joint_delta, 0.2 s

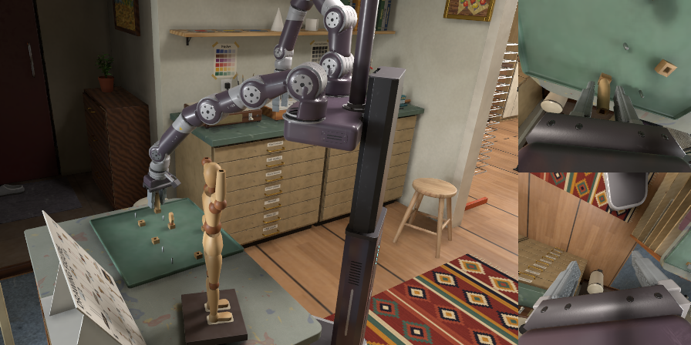R joints 20 3 36 122 0 20 -20, 306 -278 358, 0 0 -100, 0 100 0, 94. L joints 4 107 -3 34 9 32 -33, 608 207 49, 19 -7 -98, 37 93 0, 36. Torso joints 978. Base. Camera -294 1412 799, 35 -86 -39, -92 -39 4

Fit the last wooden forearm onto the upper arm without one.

L500518493482499505502500 B500500500
